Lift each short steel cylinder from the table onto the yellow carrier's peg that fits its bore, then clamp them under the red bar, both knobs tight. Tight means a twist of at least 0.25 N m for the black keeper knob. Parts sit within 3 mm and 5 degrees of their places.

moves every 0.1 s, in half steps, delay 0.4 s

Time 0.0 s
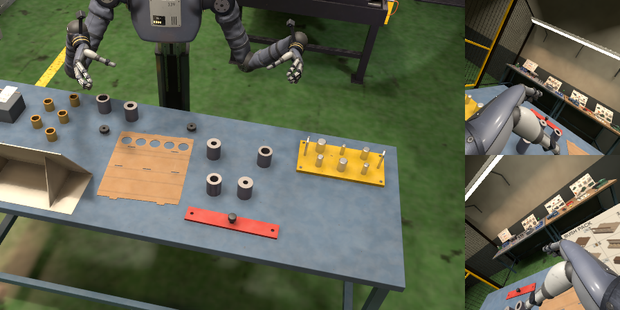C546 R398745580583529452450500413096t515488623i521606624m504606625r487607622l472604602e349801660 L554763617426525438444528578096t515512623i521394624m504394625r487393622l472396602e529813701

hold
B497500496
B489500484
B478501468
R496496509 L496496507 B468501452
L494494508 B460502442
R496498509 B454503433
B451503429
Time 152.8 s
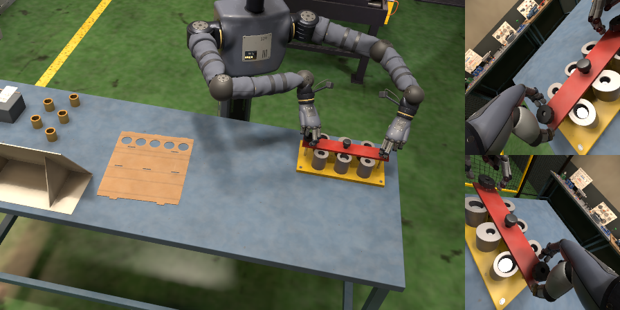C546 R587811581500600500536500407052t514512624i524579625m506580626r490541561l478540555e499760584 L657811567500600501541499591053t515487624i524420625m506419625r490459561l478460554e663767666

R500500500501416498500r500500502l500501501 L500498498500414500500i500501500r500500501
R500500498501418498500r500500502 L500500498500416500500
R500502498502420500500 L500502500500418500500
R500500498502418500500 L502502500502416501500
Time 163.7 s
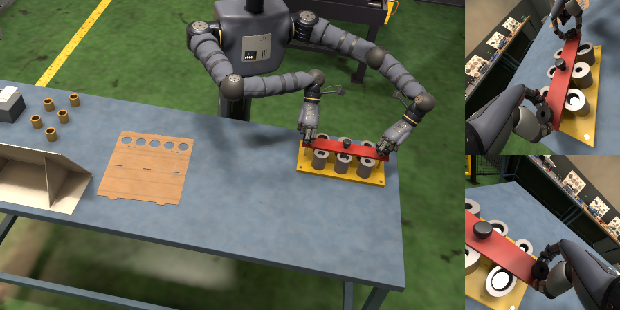C546 R586811581501600499485499401034t513520624i524569625m505569625r489543556l478542551e511762589 L657811567500600500582500557035t516479624i525430625m507429626r490458556l478458551e657768653

R496500501500414500500t501498500r500498507l500499503 L496500501500414500500i499497500m500497499r500501505l501502505
R498500500502414500500t501502500r500500504l500500502 L496498499500414500500t499500500m500501499l500501503
R500500500502416500500r500500504l500500502 L498500499498416500500r500500502l500500502
R498500499502416500500r500500502e447506493 L500500500498416500500r500500502l500500502
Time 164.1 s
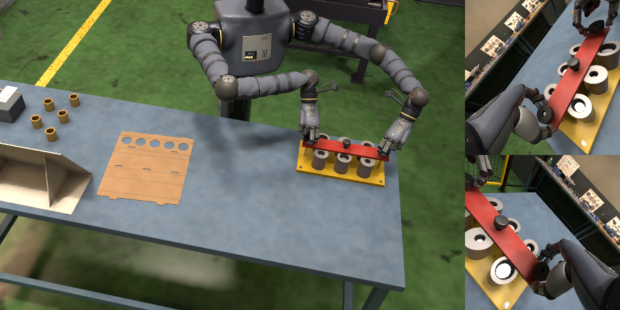C546 R587811581500600500525500403049t514513624i525577625m506578625r490542558l478541553e499761585 L658811567500600500552500586049t516485624i525422626m507421626r490459558l478459553e663767666

R498500500502414500500r500500502l501500502e455490495 L500500500500414500500r500500502
R500500498502414500500 L500498498500414500500r500500502l501500502
R500498498501418498500r500500501l501500502 L500500498500416500500r500500502l501500502
R500500498501420498500r500499501 L500500500500418500500r500500502
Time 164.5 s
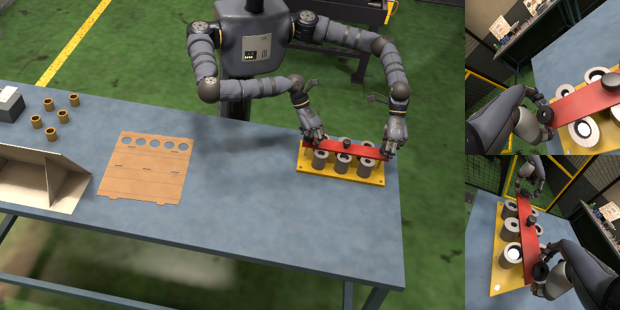C546 R587811581499600500573500431051t515513624i524580625m506580625r490541563l478540556e489762583 L657811567500600500499500600051t515486624i524420625m507421625r490460562l478461556e665766671

R500502498502418500500 L500500500500416500500l500500501
R500500500500414500500l500499501 L502500500502414501500e469496434
R500500502500410500500 L500502500502410501500
R500500500500400500500 L500500500502400500500
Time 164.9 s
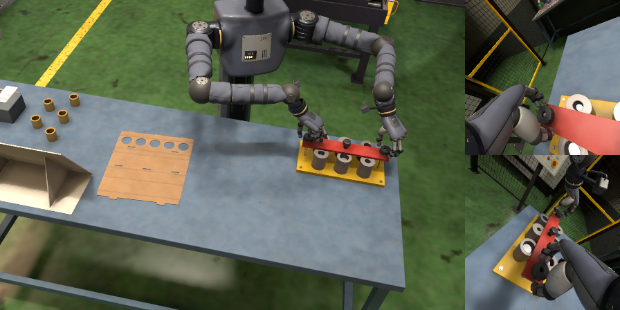C546 R586811581499600500599501487051t515514624i524580625m506580625r490541565l479540558e483762582 L657811567500600499440500580051t515486624i524420625m507421625r490460565l479461559e663765666

R500500500502410500500 L498502500502410500500
R500500502502450500500 L498502500502450501500
R500498502498484500500 L499500502502484501500
hold
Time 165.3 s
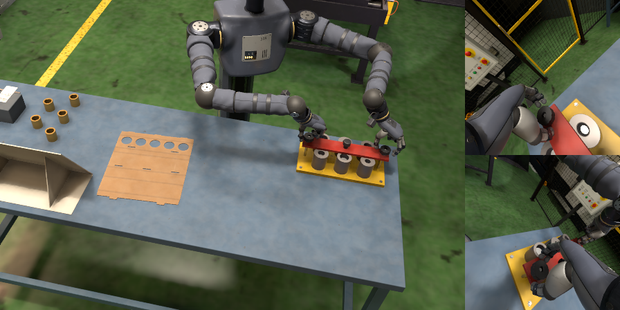C546 R586811581500600500583500556051t515514624i524580625m506580625r490540566l478539559e495770584 L657811567500600499402500520051t515486624i524420625m507421625r490460566l479461560e654765648

hold
hold
hold
R501502498 L500504500
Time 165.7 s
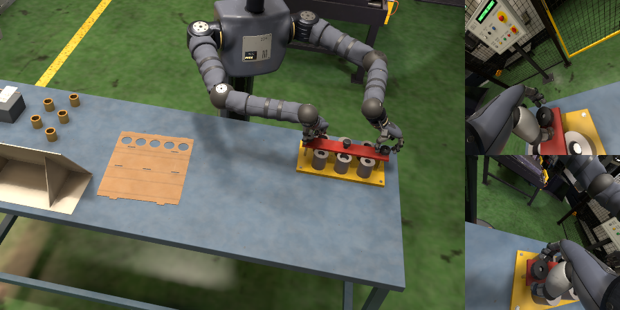C546 R586811581500600501560499580051t515514624i524580625m506580625r490540566l478539559e501770586 L657811567500600499401500488051t515486624i524420625m507421625r490460566l479461560e650766643

L500502500
hold
hold
R500500500500502500500t500503500i500497500m500497500 Lt500497500i500503500m500502500
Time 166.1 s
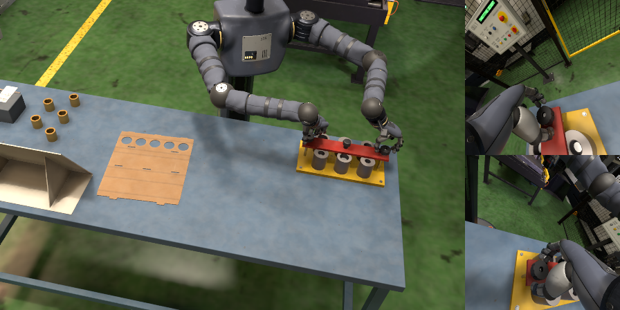C546 R586811581500600500560500580051t515514624i524580625m506580625r490540566l478539559e501770586 L657811567500600500401500488051t515486624i524420625m507421625r490460566l479461560e650766643

Rt500511500i500489500m500489500 L498500500500502500500t500489500i500511500m500510500
R498500500500506500500t500512500i500488500m500488500 L498500500500506500500t500488500i500512500m500512500
R498500500500512500500t500511500i500488500m500488500 L500500500500512500500t500489500i499513500m500512500
R500500500500528500500t501500500i500499500m500497500 L500500500500528500500t501500500i499504500m500503500
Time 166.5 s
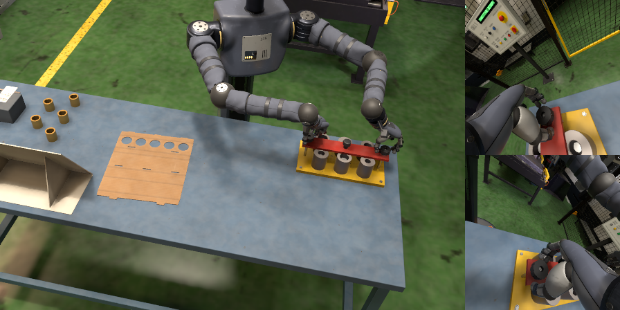C546 R586811581500600500560500580051t515514624i524580625m506580625r490540566l478539559e502770586 L657811567500600500401500488051t515486624i524421625m507421625r490460566l479461560e650766643

R500500498500548500500t502515496i498492498m500494497r500500499l501501499 L498500500500548500500t501484496i499507498m499505498r500500499l500500499e528490538
R498500499500570500500t504532489i497486495m499488494r500500497l501500497 L498500500500570500500t503468489i498514495m499512494r500500497l501500497
R498500499500586498500t505541483i497480493m499483492 L498500500500586500500t503457482i497520493m499518492
R500500500500588498500t504531489i498483495m499487495r500500497l501500497e437470489 L500500502500588500500t503460483r500500497
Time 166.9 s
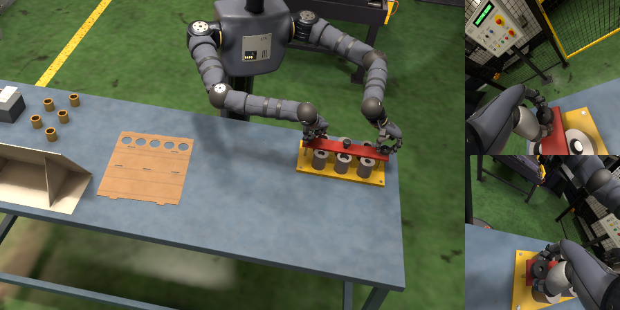C546 R587811581500600500566500575034t514521625i525570626m506569626r490540566l478539559e500770586 L657811567500600500400500495035t515479625i524430626m507430626r490460566l479461560e651766644

R502498501500584500500t505532489i498482495m500486495r500500497l501501497 L502498501498584500500t503459483i497523493m500520492r500500497l501499497
R502498501500582500500t505536486i497479494m500484493e479482497 L502498501498582500500i498523492
R502500501500584500500t505533488i498482495m500486494r500500497l500500498e496514501 L502500500500584500500t502460483r500500497
R502498501502588500500t506537485i498480494m500484493r500501497l500500498 L500500500500588500500r500499497l500500498e515492544
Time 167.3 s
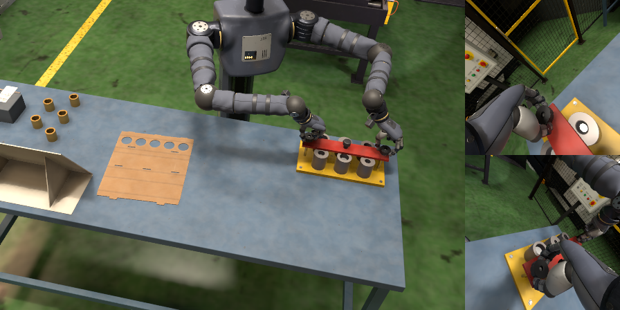C546 R586812580500600500595500530031t514524624i524571625m506569625r490540563l479539557e488770583 L657812567500600500412500547032t516477624i524430626m506430625r490460563l479461557e658765654

R502498501500590498500t506539484i498479493m500483493l500500498 L500498500499588502500
R504498501498588500500t507539484r500501497l500501498 L502498500499586502500i496522493r500499497l500500498
R504498501500586500500r500501498 L502498500498584500500
R504498501500584500500i496481494l500501499 L502500500498582500500
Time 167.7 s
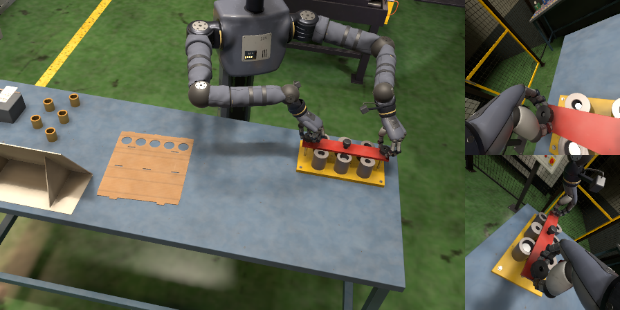C546 R586812580499600500595501469032t513523624i524570625m506569625r490540560l479540554e482766582 L657812567501600501457499590031t515477624i525431625m507430625r490460560l479460554e664765667

R504498501500584500500 L502500500500584500500t505459483r499499499l500499499
R504498499500588502500t511540483r500501499l500501499e584498522 L502500500500588500500
R506498499500596502500e589476527 L502500500500596500500
R506498499499586502500e579464527 L502500500500586500500
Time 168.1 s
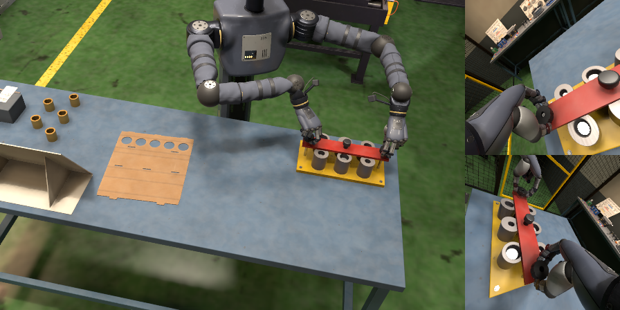C546 R586812581500600500558500418031t511523624i525569625m507569625r490541557l478541552e490766583 L657812567500600500518500598031t514477624i526431625m507430625r490459557l479460552e665766670

R504498499499550502500 L502498500500548500500t506459482r500499499l500499499
L500498500500516500500
Rt512540484m499483493r499501500
hold
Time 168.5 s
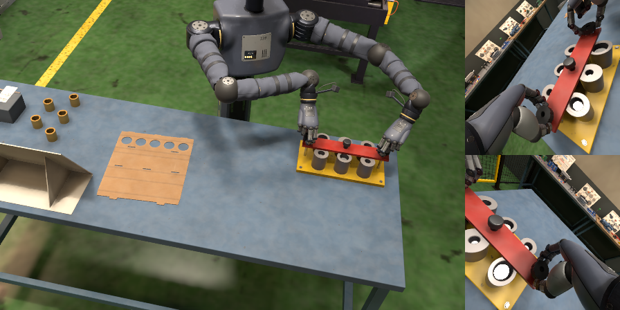C546 R586812581501600501496501400031t511523624i524569625m506569625r490542556l478542551e506764587 L657812567500600500575500566031t514477624i526431626m507430625r490458556l478459552e660768658

hold
R506498499500500500500t511535487i498483495m500486494 L500500500502498500500t504464486i496519494m499518493
R506498499500498500500t505515497i499493499m500494498 Lt501484496i498508498m499508497
R506498499500494500500t500499500i500501500m500501500 L502500500500494500500t500501500i500499500m500499500e504494509
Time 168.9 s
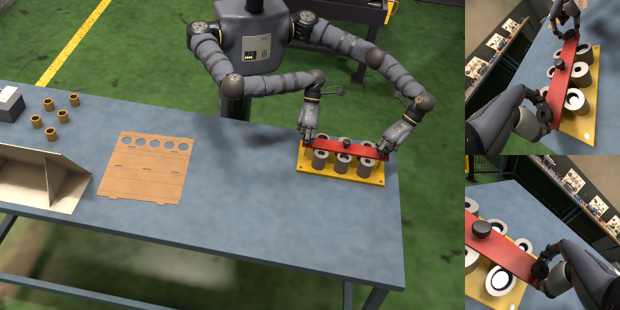C546 R586812581500600500482500402031t512523624i524569625m506569625r490543556l478542551e511762589 L657812567500600499583500556031t515477624i526431626m507430625r490457556l478458551e657768652

R506498499500488500500t500498500i500502500m500502500 L502500500500488500500t500502500i501498500m500498500e509492512
R504498499500472500500t500498500i500503500m500503500 L502500500500472500500t501502500i501497500m500497500
R502500500500454502500t501497500i500504500m500503500 L502500500500452500500t501503500i500496500m500496500
R498500500500434502500t502491500i500510500m500509500r501498503l500499503 L500500502500432500500t501509500i499490500m500491500r500501504l500501503
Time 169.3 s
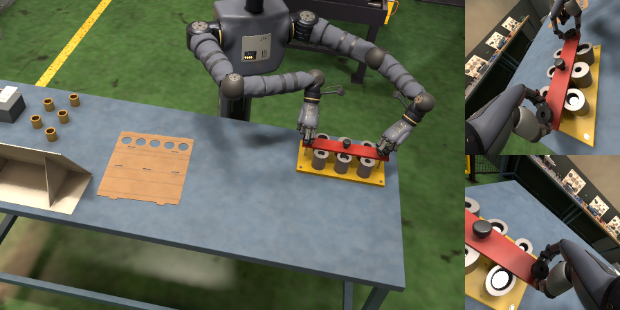C546 R586812581500600500484500401033t512522624i524570625m506569625r489543556l478542551e511762589 L657812567500600500582500557033t514478624i525431626m507430625r490457556l478458551e657768652

R496500501500418500500t503492500i500507500m500507500r500499503e430492476 L499498502498418500500t500507500i498491500m500493500
R496498499500414500500t503496500i500504500r500498507l501498506 L498498500498414500500t500504500i498495500m500497500r500502507l501502506
R498500500502416500500t502501500r500499505l501499503 L498498500498416500500l500501503
R500502500502418500500r500500504e437506489 L498500499500418502500t500499500i499501500r500500504l500500503
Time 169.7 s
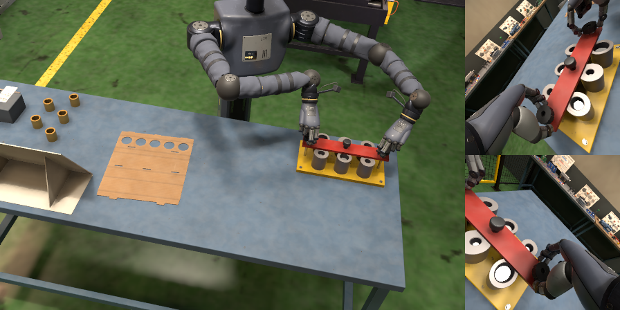C546 R587812581500600500510500401041t512518624i524573625m506573625r489543556l478542551e507761587 L657812567500600501564499577040t515481624i526427626m507425625r490457556l478458551e660767658

R498502500502418500500t500502500m501500500r500500502l500500502 L500502498500418502500r500500502l500500502
R498500500502416500500r500500502e457494494 L500500500500416500500r500500502
R498500499502414500500t500501500r500500502 L498500500500414500500m499500500r500500502
R499498496500416500500r500500502l500500502 L500498498500416500500r500500502l501500501
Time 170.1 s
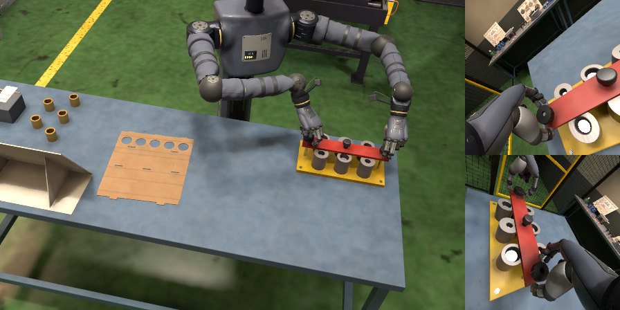C546 R587812581500600500567500425052t515512624i524579625m506579625r490541563l479540556e492760583 L657811567500600500507500600052t515487624i524420626m507420625r490460563l478460556e665765670

R500500498502420500500 L501500498500418500500
R502500500502418500500 L502500500500416500500
R500502500502416500500 L500500500502414500500l500501501
R500500500500410500500 L500500500502410500500e460498424
